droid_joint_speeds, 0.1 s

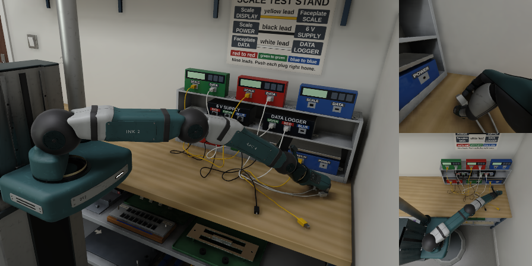R joints -42 84 36 5 58, 671 598 13, 1 69 -72, 100 -1 0, 16, tips 16 25 125, 16 68 125, 6 43 74. Torso joints 638. Base. Camera 654 -455 584, -39 84 -37, 90 44 5

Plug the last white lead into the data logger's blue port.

[0.00, 0.00, 0.01, 0.00, 0.00, 0.90, 0.004, 0.028, -0.008, 0.001, -0.024, 0.001, 0.000, 0.000, 0.000, 0.000, 0.000, 0.000, 0.00]
